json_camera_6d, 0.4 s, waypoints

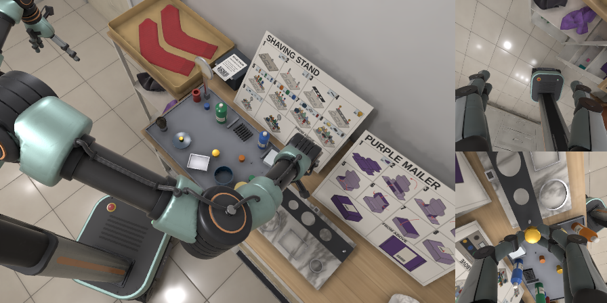R 166 101 937, -3 42 91, -88 42 -22, 17, tips 0 -17 144, 12 17 146, -12 16 146. L -596 -347 1088, 0 42 91, 95 29 -14, 126, tips 0 75 145, 12 -74 147, -12 -74 147. Base. Camera 1032, 0 -41 -91
{"right": {"position": [0.166, 0.101, 0.937], "rotation": [0.470, 0.805, -0.363, -0.882, 0.416, -0.219], "gripper": 0.017, "thumb": [0.000, -0.017, 0.144], "index": [0.012, 0.017, 0.146], "middle": [-0.012, 0.016, 0.146]}, "left": {"position": [-0.596, -0.347, 1.088], "rotation": [0.326, -0.860, 0.393, 0.945, 0.295, -0.138], "gripper": 0.126, "thumb": [0.000, 0.075, 0.145], "index": [0.012, -0.074, 0.147], "middle": [-0.012, -0.074, 0.147]}, "base": [0.000, 0.000, 0.000]}

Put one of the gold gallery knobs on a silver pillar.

{"right": {"position": [0.170, 0.105, 0.937], "rotation": [0.471, 0.803, -0.367, -0.882, 0.418, -0.217], "gripper": 0.002, "thumb": [0.000, 0.006, 0.134], "index": [0.012, -0.002, 0.139], "middle": [-0.012, -0.002, 0.138]}, "left": {"position": [-0.596, -0.348, 1.088], "rotation": [0.326, -0.860, 0.392, 0.945, 0.295, -0.139], "gripper": 0.126, "thumb": [0.000, 0.075, 0.145], "index": [0.012, -0.074, 0.147], "middle": [-0.012, -0.074, 0.147]}, "base": [0.000, 0.000, 0.000]}
